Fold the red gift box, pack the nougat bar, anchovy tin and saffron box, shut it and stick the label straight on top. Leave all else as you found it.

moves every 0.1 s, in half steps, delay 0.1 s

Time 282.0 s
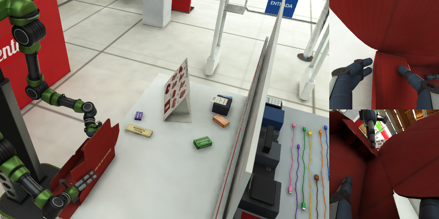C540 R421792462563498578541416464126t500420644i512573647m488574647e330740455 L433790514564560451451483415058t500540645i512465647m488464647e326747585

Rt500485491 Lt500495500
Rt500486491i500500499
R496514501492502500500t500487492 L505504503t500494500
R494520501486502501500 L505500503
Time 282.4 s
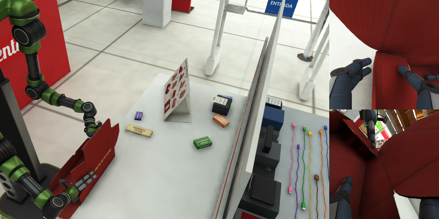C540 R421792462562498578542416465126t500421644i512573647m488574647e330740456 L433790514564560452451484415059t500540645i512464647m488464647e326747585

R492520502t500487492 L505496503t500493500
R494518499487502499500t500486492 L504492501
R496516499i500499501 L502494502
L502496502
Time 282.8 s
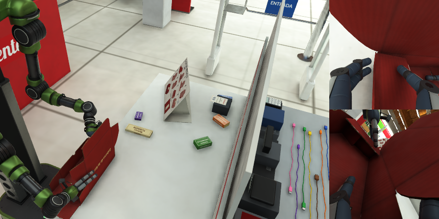C540 R420793463562501578542415467126t500426646i512575645m488574647e329740457 L434789514564560452451484414055t500536646i512464647m488464647e326747585

Ri500498502
Ri500496502
Rt500482490 Lt500499500
Rt500481490i500495502 Lt500501500
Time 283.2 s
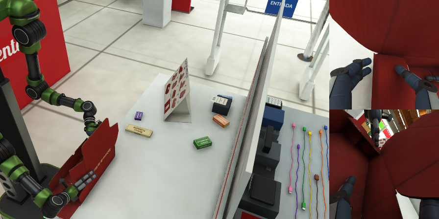C540 R420793463562501578542415467126t500427646i512576646m488574647e329741457 L434789514564560452451485414053t500534645i512464647m488464647e326747585

hold
Rt500480490i500496502 Lt500502500
L502502502
Rt500480489 L504502509t500502500
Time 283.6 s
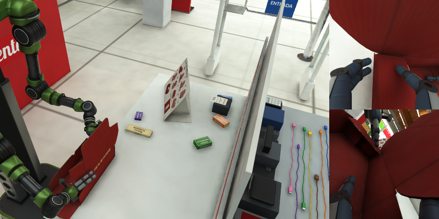C540 R420793463562501578542415467126t500427647i512574647m488574647e329741457 L434789515564560453451485414054t500535645i512464647m488464647e326747585

L508502517t500502500
Rt500479488 L512502524
Rt500479488 L510502524
Rt500478487 L508504519
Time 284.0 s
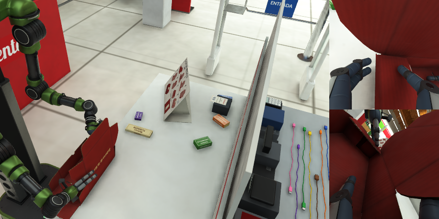C540 R420793463562501578542415467126t500427647i512574647m488574647e329740457 L435788517565560452451485414058t500539645i512464647m488464647e326747584

Ri500497501 L505504511
Lt500498500
Rt500478487 Lt500497500
Ri500498501 Lt500496500
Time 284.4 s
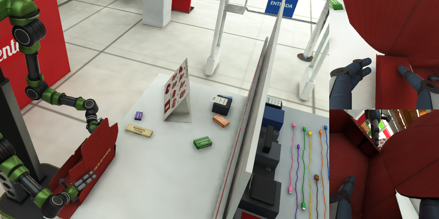C540 R420793463563501578542415467126t500426646i512573647m488574647e329740457 L436788519565560452451484414059t500540645i512464647m488464647e326747584

Rt500477487
Lt500495500
Rt500477487
R500514498492502500500t500477486 L500508498
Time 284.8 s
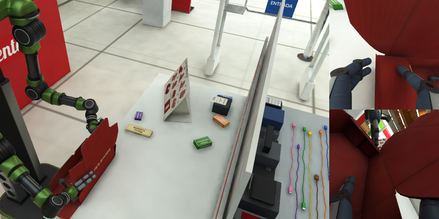C540 R420793462563501578542415467126t500426647i512573647m488574647e329740457 L436788519565560452451484414057t500538646i512464647m488464647e326747584

Rt500477485i500499500 L500512498t500496500
L499518496
Rt500478486 L500522498
L499524496
